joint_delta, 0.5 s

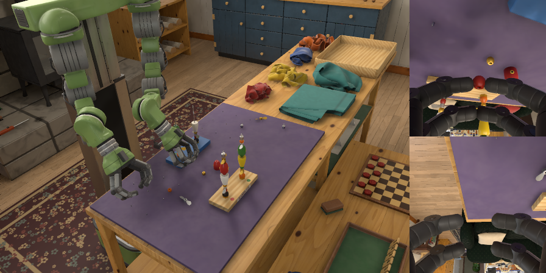R joints 30 -18 59 90 58 -118 -73, 532 -371 964, 62 0 -78, 0 100 0, 30, tips 18 -23 131, 18 23 131, -18 23 131, -18 -23 131. L joints -50 -5 59 55 1 -112 7, 516 -100 891, 60 18 -78, -29 96 0, 10, tips 18 14 130, 18 -12 130, -18 -7 130, -18 6 130. Torso joints 661. Base. Camera 1180 -847 1679, -52 64 -57, 81 59 -7

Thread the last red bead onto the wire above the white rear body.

R500500500500500500500499t500500500i500500500m500500500r500500500 L565321685699644373315497t500499499i500502499m500501499r500498499 B500500500
